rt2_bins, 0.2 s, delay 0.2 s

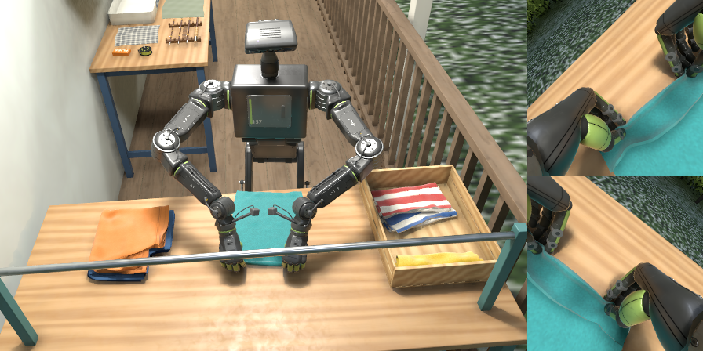R 580 -83 816, -14 10 -98, 97 19 -12, 0, tips 17 33 124, 26 46 124, 4 46 124, -13 47 121, -28 49 109. L 578 76 816, -12 -10 -99, -98 19 10, 0, tips 17 -32 124, 25 -47 125, 4 -47 125, -13 -47 121, -28 -49 109. Base. Camera 1587 90 2119, -75 -6 -66, -6 100 -3

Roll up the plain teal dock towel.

0 133 129 132 128 121 128 255 128 128 128 128 128 128 128 128 128 128 128 128 128 128 128 133 128 132 127 125 126 255 128 127 128 128 128 128 128 128 128 128 128 128 128 128 128 128 128 128
